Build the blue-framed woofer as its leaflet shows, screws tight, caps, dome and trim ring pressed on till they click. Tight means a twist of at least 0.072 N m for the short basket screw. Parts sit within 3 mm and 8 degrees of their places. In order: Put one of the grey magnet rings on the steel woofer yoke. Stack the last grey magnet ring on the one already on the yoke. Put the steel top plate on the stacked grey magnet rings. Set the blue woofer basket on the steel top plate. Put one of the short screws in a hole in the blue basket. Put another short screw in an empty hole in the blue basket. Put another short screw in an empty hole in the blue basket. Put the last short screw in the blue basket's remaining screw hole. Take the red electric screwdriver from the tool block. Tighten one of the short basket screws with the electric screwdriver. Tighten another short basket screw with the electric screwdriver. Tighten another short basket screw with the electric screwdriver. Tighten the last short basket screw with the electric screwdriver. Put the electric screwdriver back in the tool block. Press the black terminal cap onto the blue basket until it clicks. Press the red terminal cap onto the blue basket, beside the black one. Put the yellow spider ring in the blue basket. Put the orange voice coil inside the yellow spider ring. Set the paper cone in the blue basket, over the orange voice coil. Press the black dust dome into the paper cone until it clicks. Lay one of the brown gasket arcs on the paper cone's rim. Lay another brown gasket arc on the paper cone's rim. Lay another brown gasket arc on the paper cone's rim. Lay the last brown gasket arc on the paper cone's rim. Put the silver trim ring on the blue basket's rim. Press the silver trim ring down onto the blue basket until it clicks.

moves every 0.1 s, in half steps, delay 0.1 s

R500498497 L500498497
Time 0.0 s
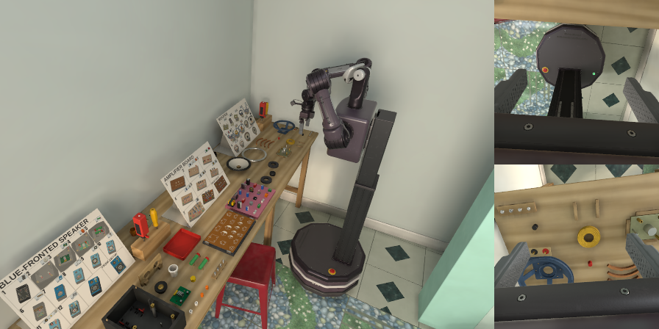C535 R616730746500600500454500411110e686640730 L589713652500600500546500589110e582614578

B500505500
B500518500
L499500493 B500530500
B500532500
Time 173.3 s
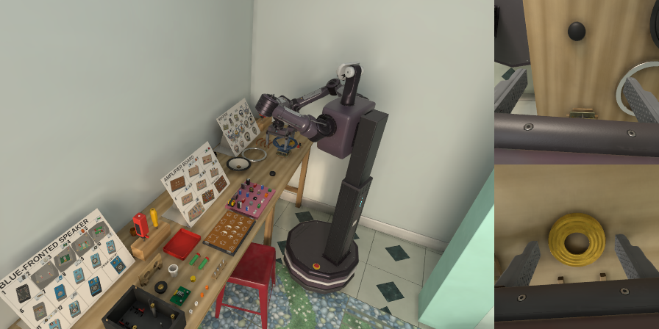C535 R589790752500600500545500589085e651678742 L550743651500600500413500549110e528647586

hold
hold
R503498497
R503498497501502502467
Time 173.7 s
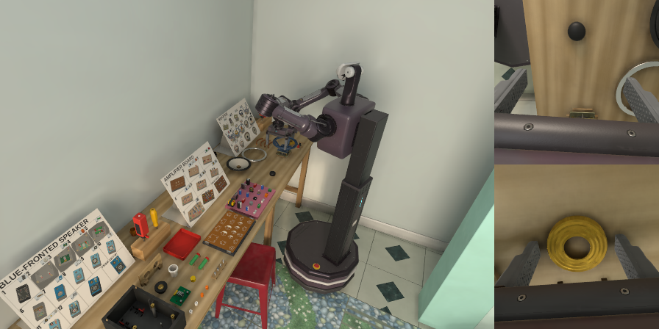C535 R589791752500600500545500589085e651680742 L550743651500600500413500549110e528647586

hold
R502498499500500500500
hold
hold
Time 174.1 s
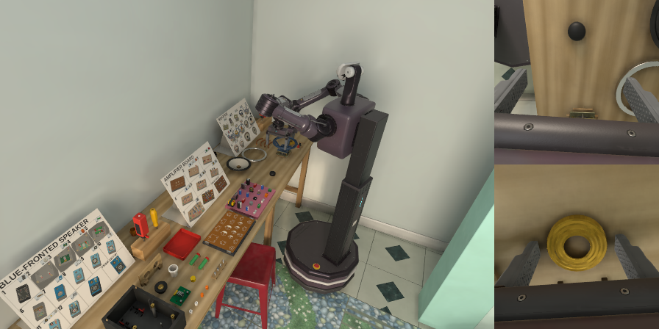C535 R589791752500600500546500589082e651680742 L550743651500600500413500549110e528647586

hold
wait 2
R502498499
R502492499
R502480499500498500500
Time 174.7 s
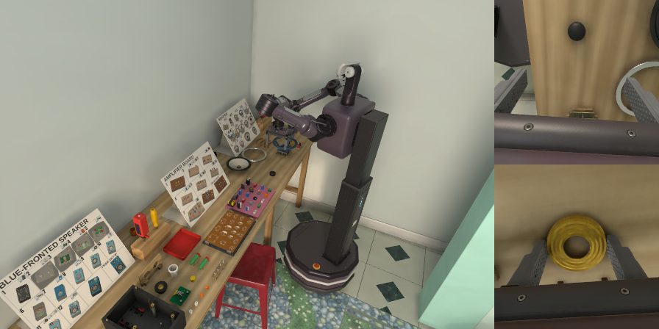C535 R589791752500600500546500589067e651680742 L550743651500600500413500549110e528647586

R500450500500488500500
R497422497500478500500
R500408487500472500500
R501406473500470500500e511442494
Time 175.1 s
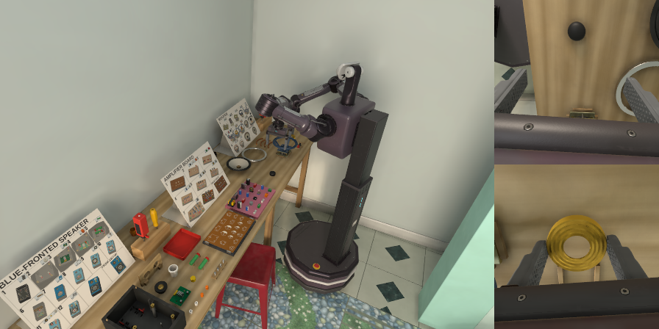C535 R589779751500600500535500594067e653674743 L550743652500600500413500549110e528647586

R502416449499470498500
R504436427499468498500
R503464409500468500500
R497486402500470500500
